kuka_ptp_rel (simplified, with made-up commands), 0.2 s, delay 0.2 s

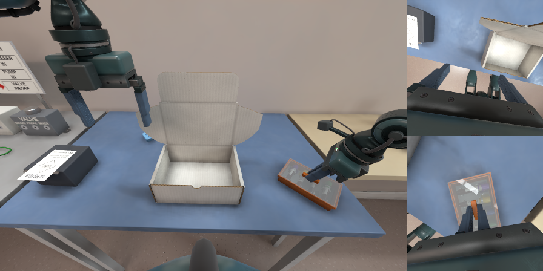R joints 122 84 -121 124 -85 71 -7, 388 -319 897, 22 22 -95, 71 -70 0, 11. L joints 137 44 -106 107 -54 97 -119, 376 178 1094, 0 0 -100, 0 -100 0, 110. Torso joints 309. Base. Head 0 37. Camera 115 1 1251, 80 0 -60, 0 -100 0

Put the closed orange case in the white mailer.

R: PTP_REL {A1 -0.40, A2 -0.12, A3 -0.18, A4 -0.10, A5 -0.25, A6 -0.47, A7 -0.01}
R: GRIP(7.6)
L: PTP_REL {A1 -0.07, A2 -0.10, A3 -0.02, A4 -0.16, A5 -0.01, A6 0.02, A7 -0.07}
